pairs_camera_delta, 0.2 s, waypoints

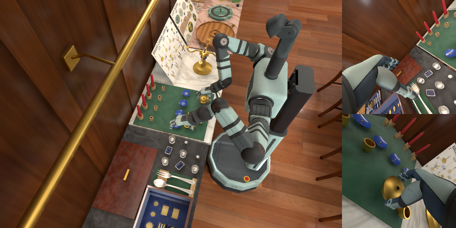R 225 -103 1609, 2 56 83, -94 -26 20, 64, tips 13 2 105, 21 79 105, 6 80 105, -8 34 50. L 56 64 1150, 2 56 83, 96 21 -17, 81, tips 13 10 103, 18 -89 104, 3 -89 105, -11 -90 102. Base. Camera 1344, -2 -56 -83

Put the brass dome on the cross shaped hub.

R: position x=-12 y=-50 z=-26 rotation rx=+0.2 ry=+3.1 rz=+4.4 grip=-15 thumb thumb_x=+1 thumb_y=+19 thumb_z=+0 index index_x=-2 index_y=-11 index_z=+1 middle middle_x=+0 middle_y=-8 middle_z=+0 ring ring_x=+0 ring_y=+0 ring_z=-1 | L: position x=+0 y=-1 z=+0 rotation rx=-0.1 ry=-0.1 rz=+0.1 | base forward=+0 left=+0 turn_left=+0.0
